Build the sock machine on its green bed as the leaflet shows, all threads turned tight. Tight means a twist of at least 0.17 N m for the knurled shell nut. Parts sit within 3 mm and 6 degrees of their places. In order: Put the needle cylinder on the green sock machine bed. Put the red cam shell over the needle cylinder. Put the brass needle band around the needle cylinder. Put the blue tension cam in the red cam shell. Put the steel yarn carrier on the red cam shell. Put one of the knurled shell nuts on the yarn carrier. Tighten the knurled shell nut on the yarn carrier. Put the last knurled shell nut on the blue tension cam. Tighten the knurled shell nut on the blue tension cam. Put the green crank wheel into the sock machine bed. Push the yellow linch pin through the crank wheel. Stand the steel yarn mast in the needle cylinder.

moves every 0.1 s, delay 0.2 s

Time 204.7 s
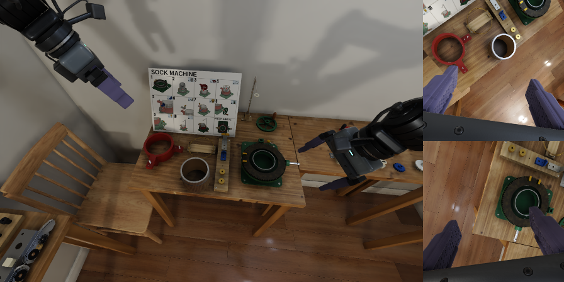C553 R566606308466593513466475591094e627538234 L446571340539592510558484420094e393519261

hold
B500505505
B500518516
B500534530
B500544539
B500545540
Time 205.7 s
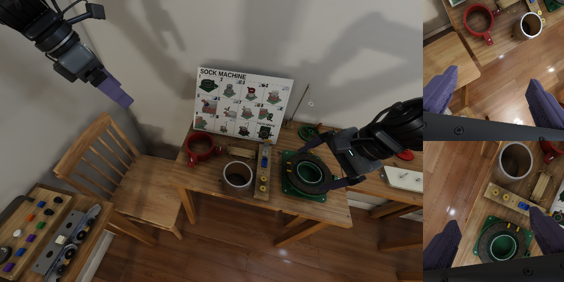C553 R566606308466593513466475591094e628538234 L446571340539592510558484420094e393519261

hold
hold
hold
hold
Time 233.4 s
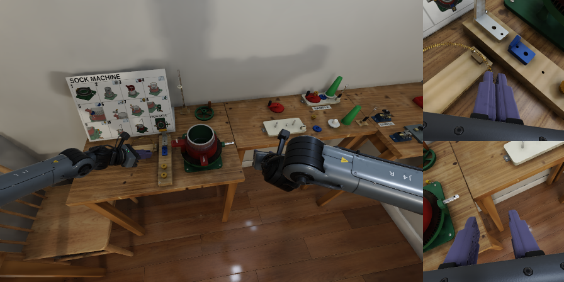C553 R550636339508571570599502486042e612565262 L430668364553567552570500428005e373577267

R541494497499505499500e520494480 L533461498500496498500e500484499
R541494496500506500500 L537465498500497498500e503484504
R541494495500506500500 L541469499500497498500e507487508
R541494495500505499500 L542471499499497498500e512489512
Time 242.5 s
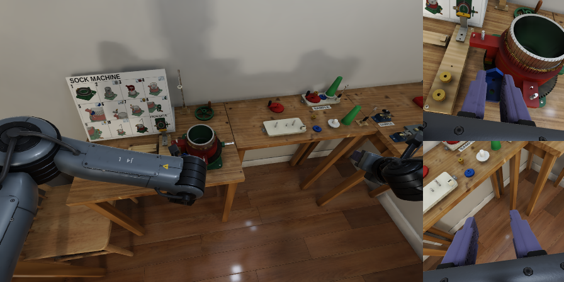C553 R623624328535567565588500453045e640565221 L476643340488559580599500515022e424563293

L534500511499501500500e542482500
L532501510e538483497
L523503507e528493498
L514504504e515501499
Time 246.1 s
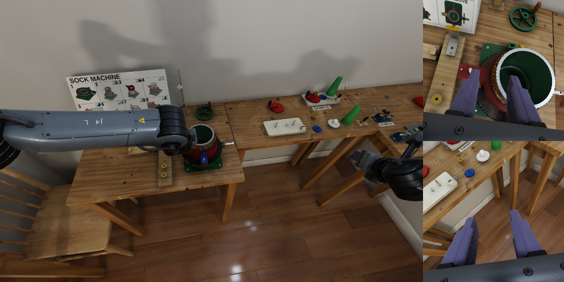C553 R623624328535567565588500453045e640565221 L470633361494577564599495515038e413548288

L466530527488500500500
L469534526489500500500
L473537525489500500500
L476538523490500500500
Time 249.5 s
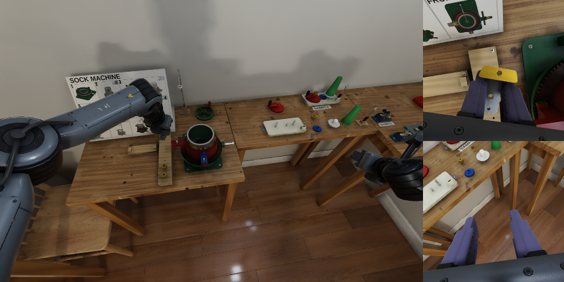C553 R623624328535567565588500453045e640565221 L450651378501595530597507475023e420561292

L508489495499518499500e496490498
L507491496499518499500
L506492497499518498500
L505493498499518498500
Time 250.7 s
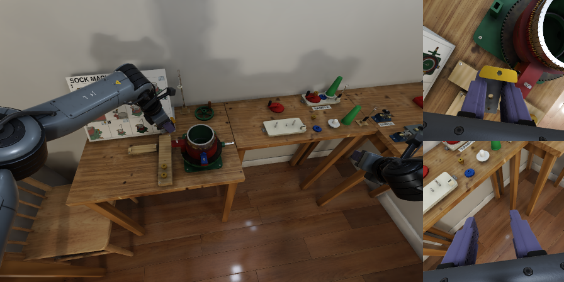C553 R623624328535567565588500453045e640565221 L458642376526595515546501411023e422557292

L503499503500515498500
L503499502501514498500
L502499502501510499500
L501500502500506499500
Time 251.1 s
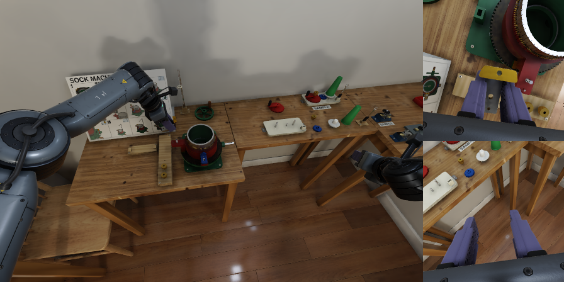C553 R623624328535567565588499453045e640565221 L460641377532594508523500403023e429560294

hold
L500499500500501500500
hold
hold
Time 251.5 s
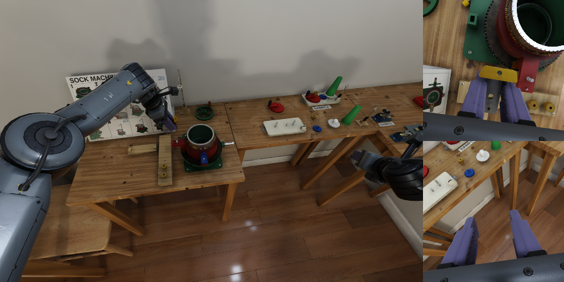C553 R623624328535567565588500453045e640565221 L460641377534594505515500401023e431562294

L508501489
L516501477500500499500
L519499473
L517499475500500499500
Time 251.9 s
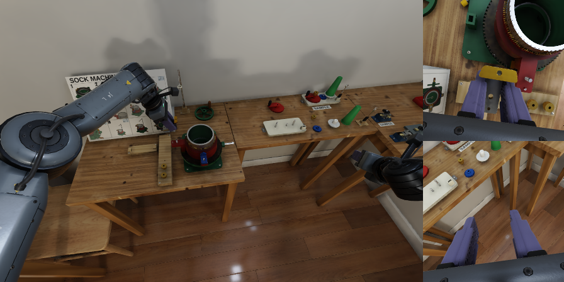C553 R623624328535567565588500453045e640565221 L464641372534594505515500401023e425558293

L513501482
L508503489
L503504495
L501505499
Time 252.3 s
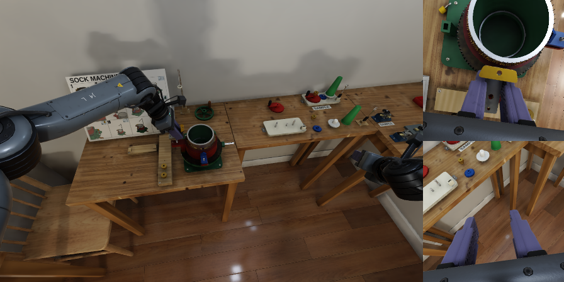C553 R623624328535567565588500453045e640565221 L469642364535594505515500401023e417555291

L500505500
L500504500
hold
L500501500
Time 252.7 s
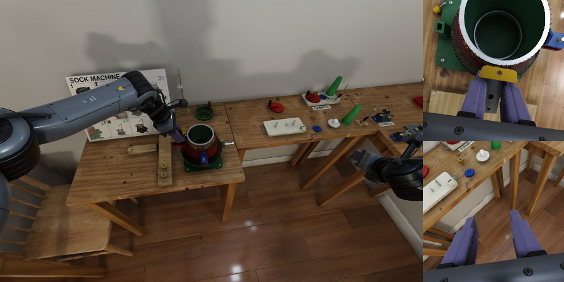C553 R623624328535567565588500453045e640565221 L470644364535594505515500401023e417557291

hold
hold
L500504500
L500508500
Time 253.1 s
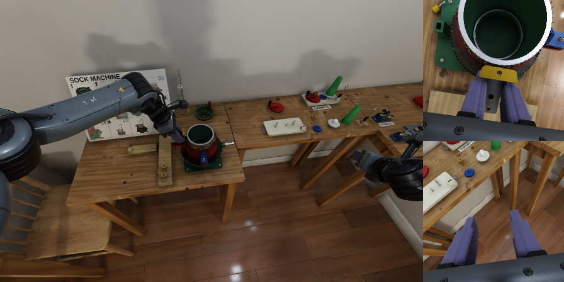C553 R623624328535567565588500453045e640565221 L470644364535594505515500401023e417557291

L500509500
L500507501
L500504501
hold
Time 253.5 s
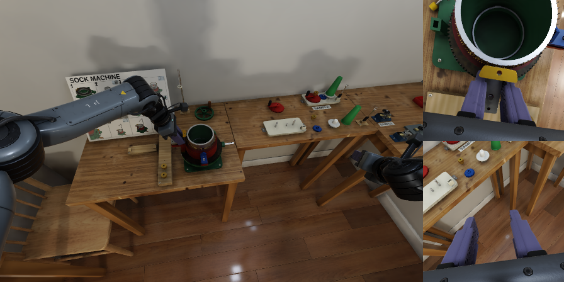C553 R623624328535567565588500453045e640565221 L470648364535594505515500401023e418559292

hold
L500500500500500499513
hold
L500500500500500500500
hold
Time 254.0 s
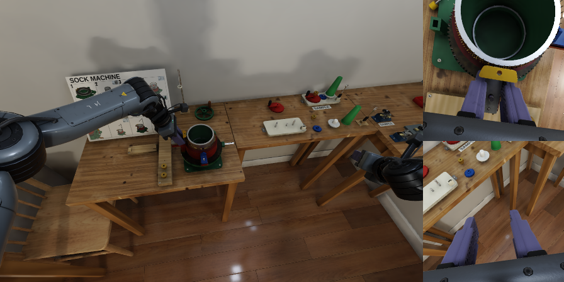C553 R623624328535567565588500453045e640565221 L470648364535593505515500401023e417559292

hold
hold
L499498500
L498488500500499500500
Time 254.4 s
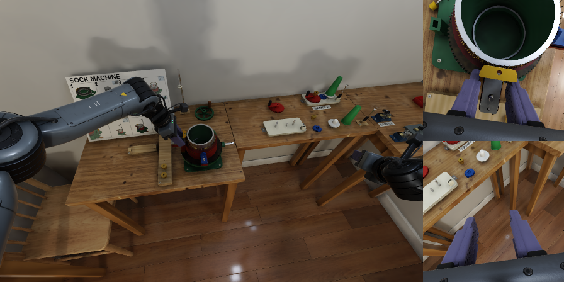C553 R623624328535567565588500453045e640565221 L470648364535593505515500401036e417559292

L495478499500497501500
L491479497499491504500
L487489494497486506500
L483497491497484506500
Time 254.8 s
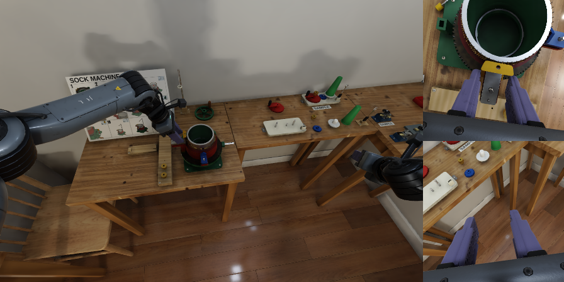C553 R623624328535567565588500453045e640565221 L467641363532594507522500402036e415554290

L481502489497484505500
L479506487497484505500
L480511486497484506500
L481514486497483505500
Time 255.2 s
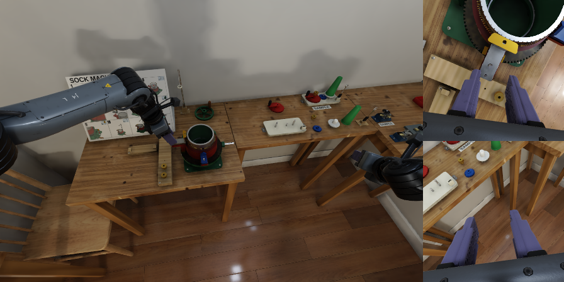C553 R623624328535567565588500453045e640565221 L459641358522597509545498411036e409553288

L483516487497483505500
L486517488496484505500
L490518489496484504500
L493519489496484504500
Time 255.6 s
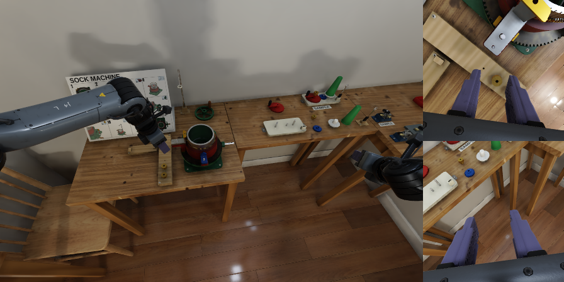C553 R623624328535567565588500453045e640565221 L452648353512599509567499425036e405555287

L495519490496483504500
L499519492496483504500
L500519493496484504500
L501518493496484503500
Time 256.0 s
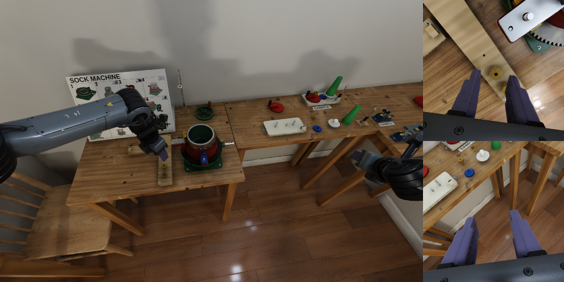C553 R623624328535567565588500453045e640565221 L449658348503600504585499448036e407560289

L500516493496485503500
L500510496497491502500
hold
L500500500
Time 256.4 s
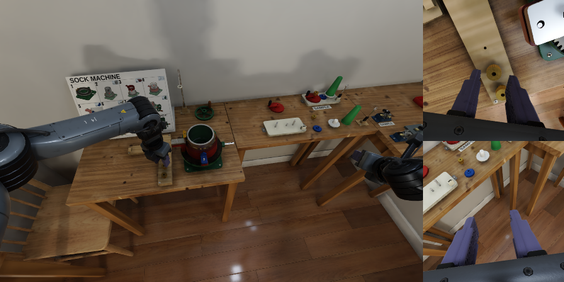C553 R623624328535567565588499453045e640565221 L450663346500600500593500463036e411565290

hold
L500501500501500500496
L499508500
L499515499500500499500
L500516499
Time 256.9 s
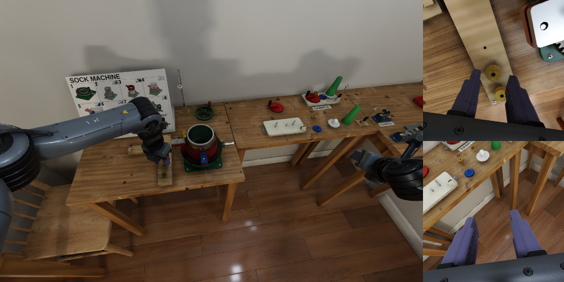C553 R623624328535567565588500453045e640565221 L450664346500600500593501464036e411566290

L500512500
L500506500
hold
L500500500
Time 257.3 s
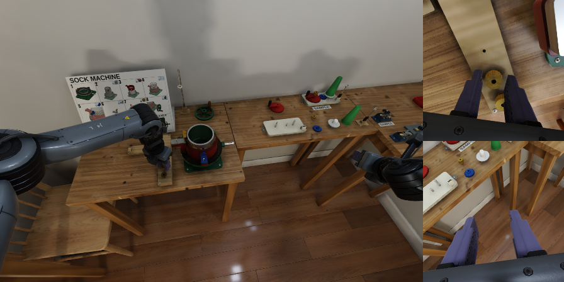C553 R623624328535567565588500453045e640565221 L449670345500600500593500464032e411569291

L500500500500500500468
hold
hold
hold
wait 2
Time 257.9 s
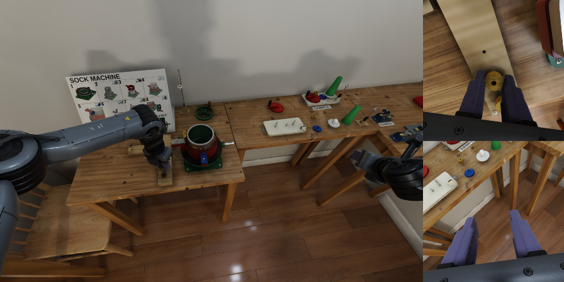C553 R623624328535567565588500453045e640565221 L449670345500600500593500464023e411569291

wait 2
L500490500
L500481500500496500500
L499485501500476500500
L500496500500456500500
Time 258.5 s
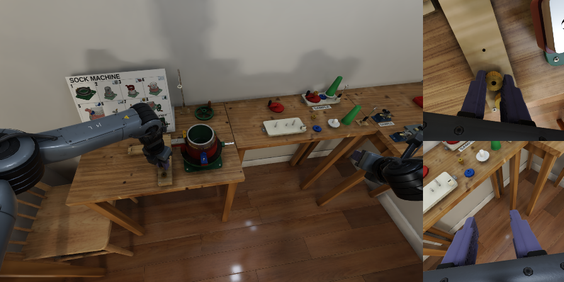C553 R623624328535567565588500453045e640565221 L449666345500600500594500466022e410567290

L500501499499448500500
L500500500499446500500e500506500
L500500501500445500500e500500500
L501498500500449501500
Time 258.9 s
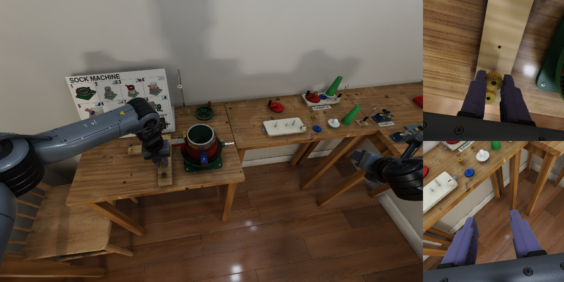C553 R623624328535567565588500453045e640565221 L449665345500600500592500539022e409570290

L503489498497463502500e509492503
L507477499494477503500e520480506
L510472501494482504500e528475506
L511473501494483504500e531477505
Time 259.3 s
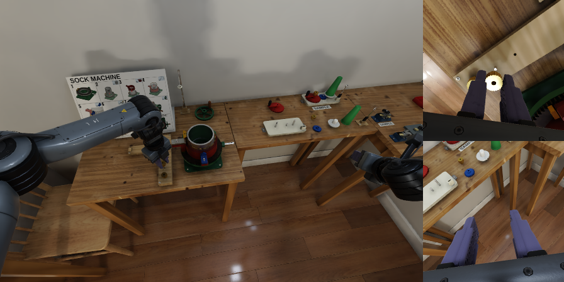C553 R623624328535567565588500453045e640565221 L451661345499600496555504583022e413567291

L511472504495484504500e531479503
L512473508497484503500e532481502
L513476511499483503500e531486501
L514478515501483502500e529490500
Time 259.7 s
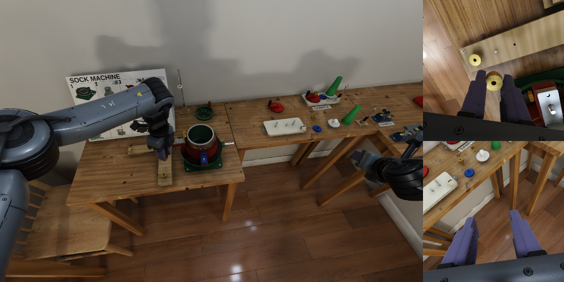C553 R623624328535567565588500453045e640565221 L457646348495599488528513595022e426556293

L514483518504484501500e524494500
L514488521506485500500e519499500
L513495520506487498500e512505501
L511500519507489498500e506505501
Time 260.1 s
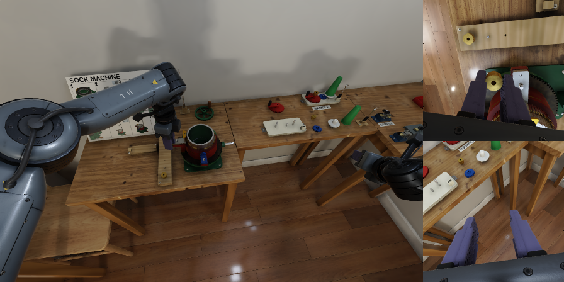C553 R623624328535567565588500453045e640565221 L462640355496600492507509599022e437554293

L508501515506492498500
L505500510504495498500
L502500505
hold
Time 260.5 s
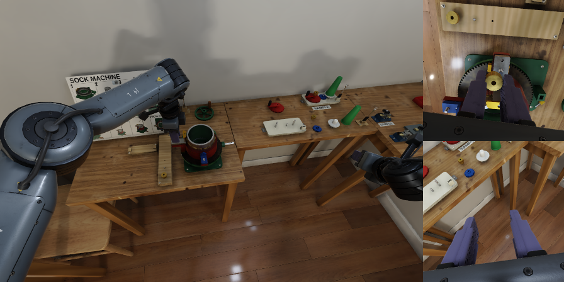C553 R623624328535567565588499453045e640565221 L466640361500600500494500600022e439556293

hold
L500500500
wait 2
L498502502
L496503504
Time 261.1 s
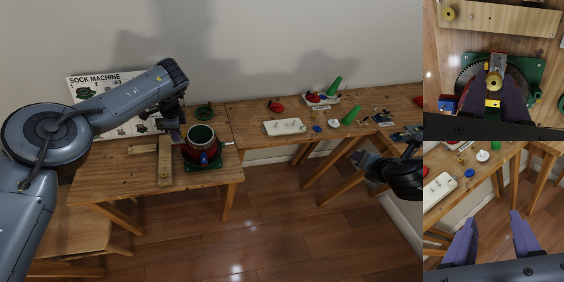C553 R623624328535567565588500453045e640565221 L466640362500600500494500600022e439556293

L497504503
L499505502
L500505501
L500505500
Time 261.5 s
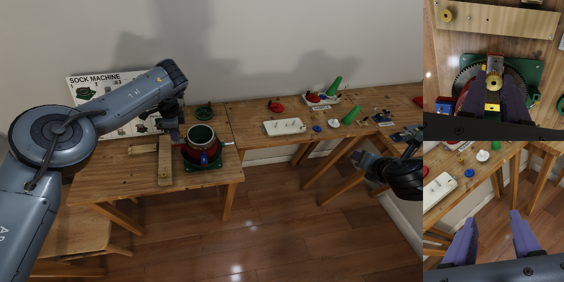C553 R623624328535567565588500453045e640565221 L465641363500600500494500600022e440558293

L500505500
L500505500
hold
L500502500
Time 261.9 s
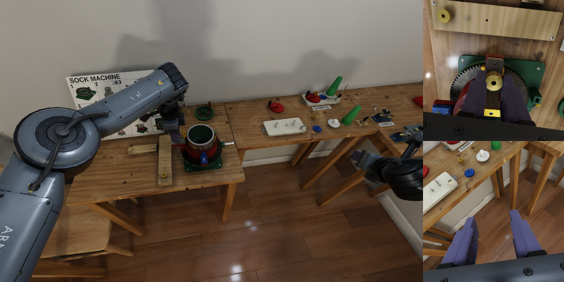C553 R623624328535567565588500453045e640565221 L465644363500600500494500600023e440559294

hold
hold
L499502500500508500500
L498502500500518500500
L498502500500532500500
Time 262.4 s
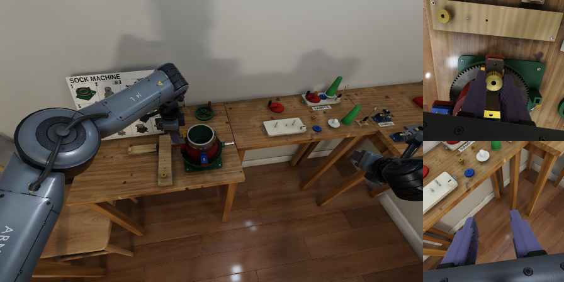C553 R623624328535567565588500453045e640565221 L465644363500600500499500600022e440559293

L498502500500544500500
L498502500500550500500e500499500
L498502500500551501500e501501500
L498502500501551500500e500502500
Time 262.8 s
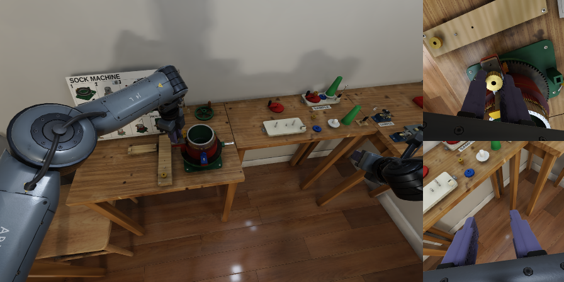C553 R623624328535567565588500453045e640565221 L465644363500600500556500583022e440557293

L498502501500552500500e498504501
L499502501500552500500
L499502501501552500500e499499500
L499502501501551500500e500501500
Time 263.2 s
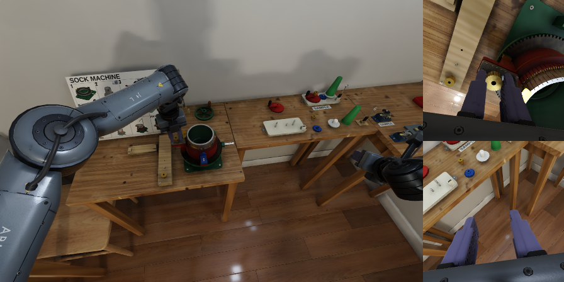C553 R623624328535567565588500453045e640565221 L464644363500600499598500520022e440556293

L499502501500551500500e500501500
L500502501500552500500e500501500
L500502501500552500500e499504501
L500502501500552500500
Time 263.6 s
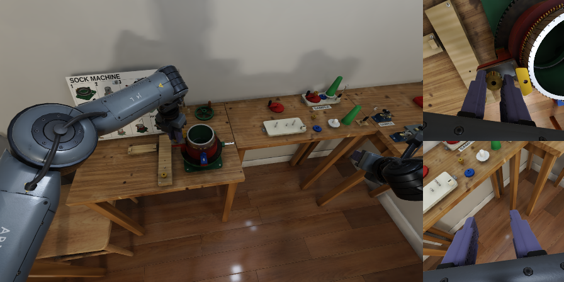C553 R623624328535567565588500453045e640565221 L464644363499600500578500437022e440556293

L500502501500551500500e500500500
L500502500500551499500e499501500
L501502500500552499500e499500500
L501502500500552500500
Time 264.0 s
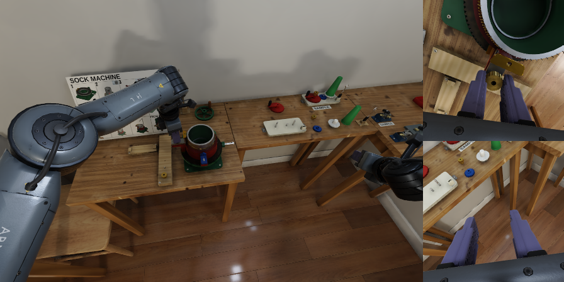C553 R623624328535567565588500453045e640565221 L464644363499600500521500402022e440556293

L501502500500550500510
L501501499500538500504
L501500499500521500500
L501500499500489500500
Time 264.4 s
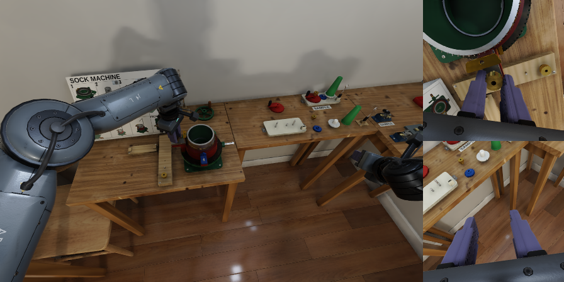C553 R623624328535567565588500453045e640565221 L464644363499600501453500412023e440553292

L499499501500460500500
L499500501500448500500
L500500500500446500500
L500500499500445500500
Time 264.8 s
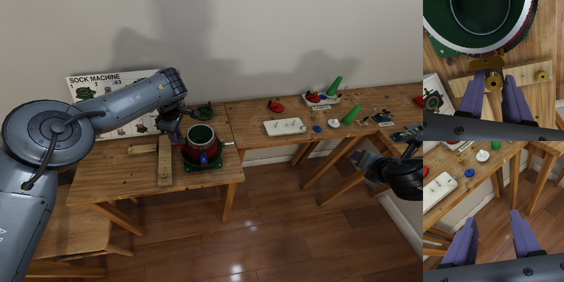C553 R623624328535567565588500453045e640565221 L464644363499600500506500400026e440555293

L500500500500445500500
L500500500500446500500
L500501500500446500500e500505501
L500500500500446500500e500500500
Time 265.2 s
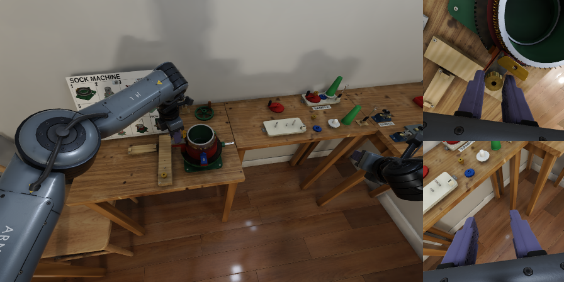C553 R623624328535567565588500453045e640565221 L464644363500600500572500430026e440561294

L500500500500446500500e499499500
L500500500500445500500e499500500
L500500500500446500500e500501500
L500500500500446500500e502500499
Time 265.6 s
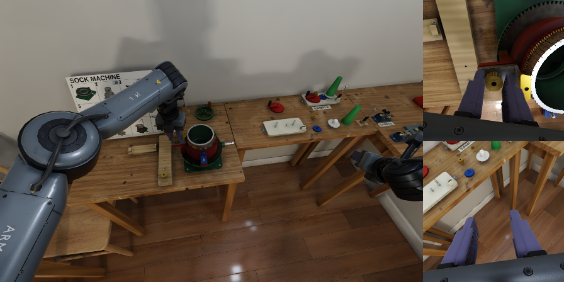C553 R623624328535567565588500453045e640565221 L464644363500600500600500507026e440561294

L500500500500445500500e502500499
L501500500500446500500e500500500
L500500500500446500500e499500500
L500500500500445500500e499500500
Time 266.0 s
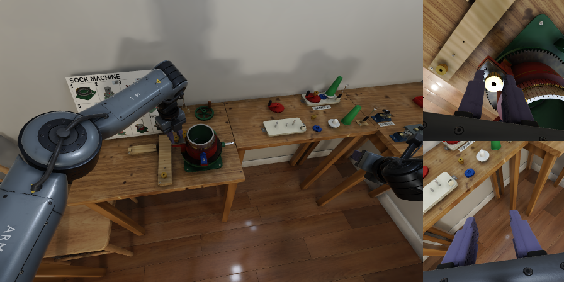C553 R623624328535567565588500453045e640565221 L464644363500600500562500578026e440561294

L500500500500445501500e502500500
L500500500500446500500e500501500
L500500500500446500500e500500500
L499501500500445500500e499500500
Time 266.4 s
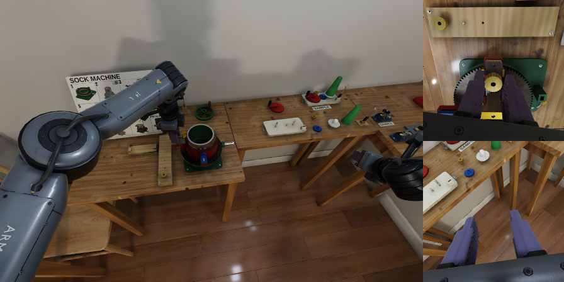C553 R623624328535567565588500453045e640565221 L465644363500600500483500599026e440561294

L500500499500445500500e499500500
L500500500500446500500e499498500
L500500500500446500500e500500500
L500500500500445500500e501501500
